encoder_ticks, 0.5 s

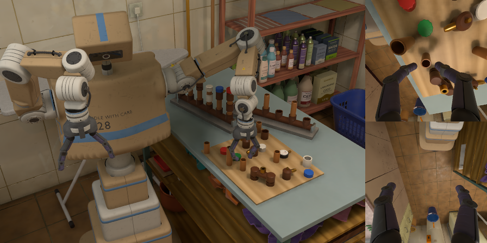R joints 149 3 -121 77 -84 60 61, 383 -144 1116, 0 0 -100, 0 100 0, 126, tips 0 -74 146, 0 74 147. L joints -16 120 6 130 -61 12 43, 266 441 874, 0 0 -100, 12 99 0, 37, tips 0 27 146, 0 -27 146. Torso joints 425. Base. Camera 1363 -180 1826, -80 27 -53, 35 94 -4
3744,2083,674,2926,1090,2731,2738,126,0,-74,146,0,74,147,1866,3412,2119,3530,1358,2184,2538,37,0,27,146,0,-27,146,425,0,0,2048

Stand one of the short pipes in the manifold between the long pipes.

3745,2084,675,2926,1090,2730,2739,126,0,-74,146,0,74,147,1811,3400,2120,3522,1383,2142,2538,23,0,19,146,0,-20,146,425,0,0,2048
